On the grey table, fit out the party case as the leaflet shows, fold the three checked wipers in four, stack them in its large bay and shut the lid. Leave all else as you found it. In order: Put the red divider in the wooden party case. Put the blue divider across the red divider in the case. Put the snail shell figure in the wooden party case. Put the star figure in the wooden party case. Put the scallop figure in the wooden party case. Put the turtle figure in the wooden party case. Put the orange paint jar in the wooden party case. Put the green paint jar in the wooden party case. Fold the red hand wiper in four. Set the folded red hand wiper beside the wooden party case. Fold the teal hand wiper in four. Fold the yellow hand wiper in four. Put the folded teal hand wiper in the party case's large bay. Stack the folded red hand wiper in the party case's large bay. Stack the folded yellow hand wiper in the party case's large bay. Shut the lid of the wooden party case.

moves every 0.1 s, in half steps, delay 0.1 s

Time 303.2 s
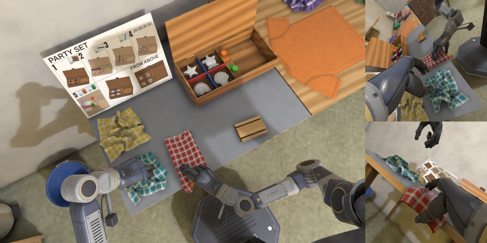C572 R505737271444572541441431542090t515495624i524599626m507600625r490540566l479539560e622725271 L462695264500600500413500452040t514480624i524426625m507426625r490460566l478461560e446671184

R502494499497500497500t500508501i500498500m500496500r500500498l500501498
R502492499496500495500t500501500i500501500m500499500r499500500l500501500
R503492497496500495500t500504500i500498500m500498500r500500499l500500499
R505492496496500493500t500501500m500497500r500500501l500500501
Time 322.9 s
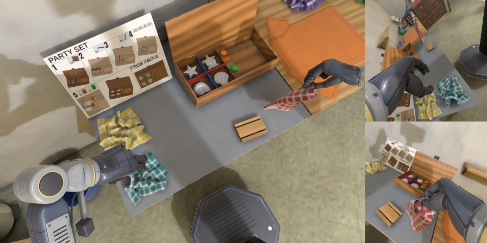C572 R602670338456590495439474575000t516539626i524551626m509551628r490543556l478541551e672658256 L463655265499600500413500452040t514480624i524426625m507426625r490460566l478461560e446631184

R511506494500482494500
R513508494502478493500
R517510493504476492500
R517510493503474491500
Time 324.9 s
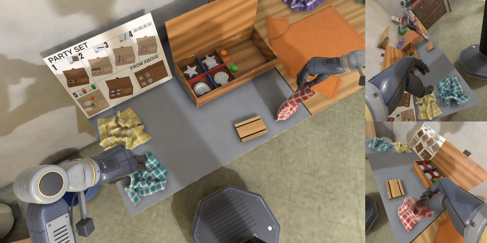C572 R605687347483597481409492541000t516539626i524551626m509551628r490543556l478541551e668650279 L463655265499600500413500452040t514480624i524426625m507426625r490460566l478461560e446630184

R486516523499506498500
R488518523499506498500
R488520521500506500500
R488520521500508500500
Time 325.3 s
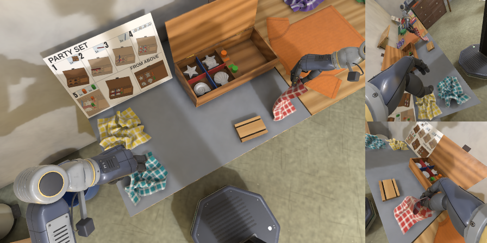C572 R602690352483597480411493544000t516539626i524551626m509551628r490543556l478541551e666649282 L463655265499600500413500452040t514480624i524426625m507426625r490460566l478461560e446630184

R487522519500508500500
R487522519500508500500
R487522519500508500500
R489522518501508502500
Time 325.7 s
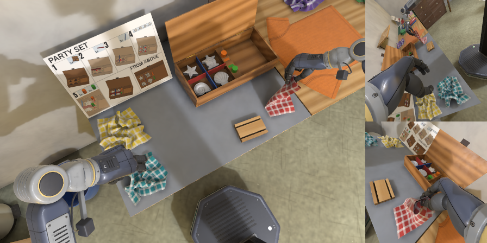C572 R599695357482596481414493550000t516539626i524551626m509551628r490543556l478541551e663651285 L463655265499600500413500452040t514480624i524426625m507426625r490460566l478461560e446630184

R488524516501508502500
R490526516503508501500e489506506
R492526513503508501500
R493528511501508504500
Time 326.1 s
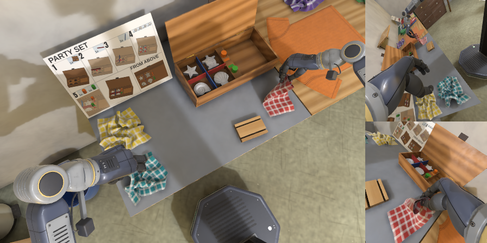C572 R597701361480596483417492555000t516539626i524551626m509551628r490543556l478541551e660653287 L463655265499600500413500452040t514480624i524426625m507426625r490460566l478461560e446630184

R493526511501508504500
R494522508503508501500
R496516506503506501500
R497510503
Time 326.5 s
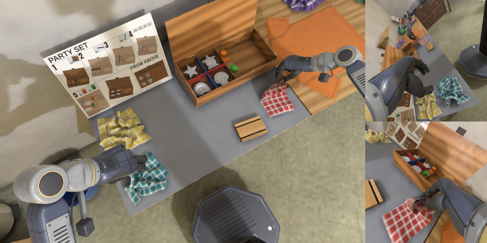C572 R595707363477596485420490560000t516539626i524551626m509551628r490543556l478541551e658656286 L463655265499600500413500452040t514480624i524426625m507426625r490460566l478461560e446630184

hold
R502500499
hold
hold
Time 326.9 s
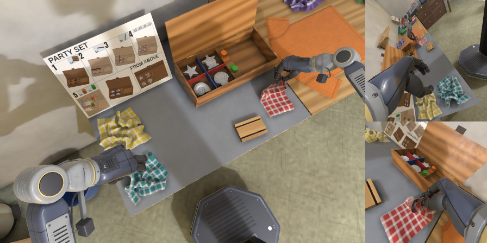C572 R595708364476596485421490560000t516539626i524551626m509551628r490543556l478541551e657657286 L463655265499600500413500452040t514480624i524426625m507426625r490460566l478461560e446630184

hold
R504502492503504503500
R509506489507506508500
R515512482511508513500
R519514479514510517500
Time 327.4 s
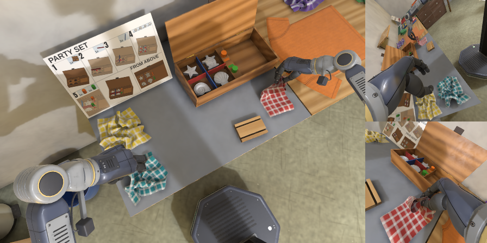C572 R595709363473596488422486562000t516539626i524551626m509551628r490543556l478541551e658659283 L463655265500600500413500452040t514480624i524426625m507426625r490460566l478461560e446630184

R517516476514512517500
R515516474513510515500e495538439
R512516473515510514500e490536442
R512516473515510514500
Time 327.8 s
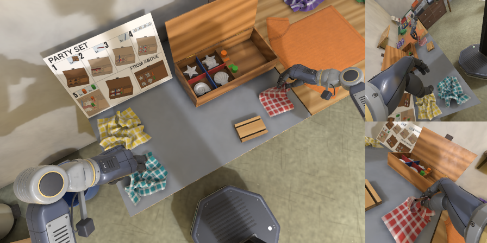C572 R599712359462592500430471565000t516539626i524551626m509551628r490543556l478541551e658669270 L463655265499600500413500452040t514480624i524426625m507426625r490460566l478461560e446630184

R512518473512508513500
R512518473512508513500
R510520474512508511500
R509520476509508510500
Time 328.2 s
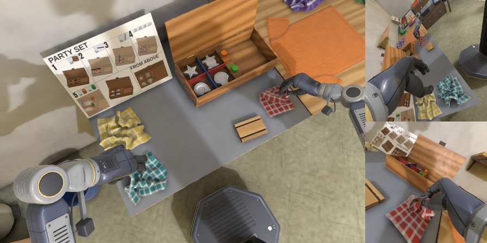C572 R601716354453587513438457566000t516539626i524551626m509551628r490543556l478541551e652677256 L463655265499600500413500452040t514480624i524426625m507426625r490460566l478461560e446630184

R508522479509506510500
R508524479511506509500
R508524479511506509500e447526471
R506522479509506510500e430530478
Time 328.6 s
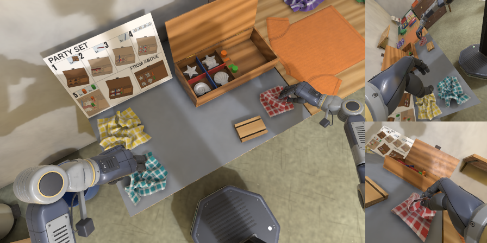C572 R602720350448582522445447565000t516539626i524551626m509551627r490543556l478541551e644682248 L463655265500600500413500452040t514480624i524426625m507426625r490460566l478461560e446630184

R505522482508504506500e438524488
R505520484506502504500e456514495
R505516490506502504500e474508498
R504510492e483504499
